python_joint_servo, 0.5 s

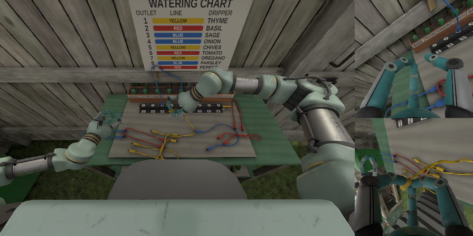R joints 83 33 -90 110 -107 61 2, 462 21 193, 3 60 -80, -53 -66 -53, 7, tips 0 -25 131, 4 -1 133, -5 -2 133. L joints 37 76 -83 131 -24 -65 -142, 478 333 162, 97 -10 -22, -10 -100 0, 17, tips 0 34 146, 8 -5 147, -6 -3 146. Torso joints 429. Base. Head 0 53. Camera 100 1 636, 60 0 -80, 0 -100 0
right.servo_j([1.444, 0.570, -1.567, 1.926, -1.860, 1.058, 0.028])
right.gripper.move(0.007)
right.move_thumb(0.000, -0.025, 0.131)
right.move_index(0.004, -0.001, 0.133)
right.move_middle(-0.005, -0.002, 0.133)
left.servo_j([0.648, 1.332, -1.445, 2.292, -0.414, -1.129, -2.487])
left.gripper.move(0.017)
left.move_thumb(0.000, 0.034, 0.146)
left.move_index(0.008, -0.005, 0.147)
left.move_middle(-0.006, -0.003, 0.146)
torso.move(0.429)
base.move(0.000, 0.000, 0.000)
head.move(-0.002, 0.921)

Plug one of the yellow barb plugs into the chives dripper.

right.servo_j([1.382, 0.687, -1.429, 1.950, -1.583, 0.918, -0.907])
right.gripper.move(0.024)
right.move_thumb(0.000, -0.012, 0.124)
right.move_index(-0.022, -0.013, 0.104)
right.move_middle(0.022, -0.012, 0.104)
left.move_index(0.007, -0.005, 0.147)
head.move(0.000, 0.920)
